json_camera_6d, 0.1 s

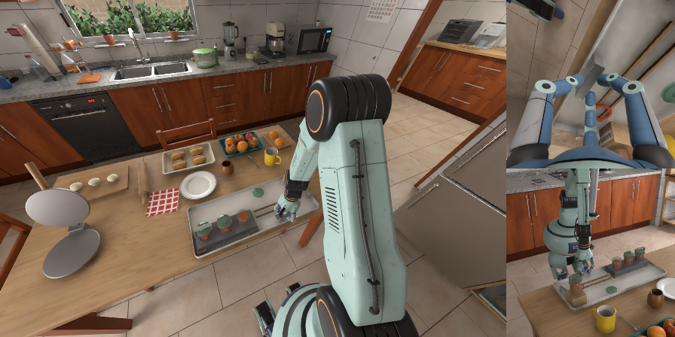R 153 213 787, 0 68 73, -38 -68 63, 25, tips 0 -20 147, 17 10 147, -18 10 147. Base. Camera 763, 0 -69 -72
{"arm": {"position": [0.153, 0.213, 0.787], "rotation": [-0.926, 0.275, -0.260, -0.378, -0.678, 0.631], "gripper": 0.025, "thumb": [0.000, -0.020, 0.147], "index": [0.017, 0.010, 0.147], "middle": [-0.018, 0.010, 0.147]}, "base": [0.000, 0.000, 0.000]}

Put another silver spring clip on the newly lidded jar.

{"arm": {"position": [0.153, 0.213, 0.787], "rotation": [-0.926, 0.275, -0.260, -0.378, -0.678, 0.630], "gripper": 0.022, "thumb": [0.000, -0.020, 0.146], "index": [0.015, 0.009, 0.146], "middle": [-0.016, 0.009, 0.146]}, "base": [0.000, 0.000, 0.000]}
